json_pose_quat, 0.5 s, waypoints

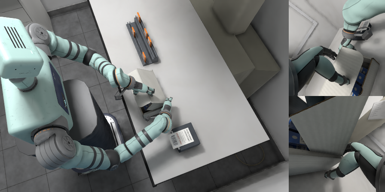R 522 -108 55, 15 21 -97, 64 73 26, 60, tips 13 3 105, 18 75 105, 3 75 105. L 416 -41 179, 13 2 -99, -91 40 -11, 70, tips 12 2 104, 18 -81 105, 4 -81 105. Base. Camera 279 -446 1217, 12 35 -93, 94 -34 -1
{"right": {"position": [0.522, -0.108, 0.055], "rotation": [0.037, 0.349, 0.928, 0.125], "gripper": 0.060, "thumb": [0.013, 0.003, 0.105], "index": [0.018, 0.075, 0.105], "middle": [0.003, 0.075, 0.105]}, "left": {"position": [0.416, -0.041, 0.179], "rotation": [0.057, -0.547, 0.835, -0.028], "gripper": 0.070, "thumb": [0.012, 0.002, 0.104], "index": [0.018, -0.081, 0.105], "middle": [0.004, -0.081, 0.105]}, "base": [0.000, 0.000, 0.000]}

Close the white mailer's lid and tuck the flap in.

{"right": {"position": [0.522, -0.108, 0.056], "rotation": [0.038, 0.348, 0.928, 0.124], "thumb": [0.013, 0.004, 0.105], "index": [0.018, 0.075, 0.106], "middle": [0.003, 0.075, 0.106]}, "left": {"position": [0.425, -0.041, 0.143], "rotation": [0.123, -0.546, 0.826, -0.070], "gripper": 0.069, "thumb": [0.013, 0.001, 0.104], "index": [0.018, -0.080, 0.105], "middle": [0.004, -0.080, 0.105]}}
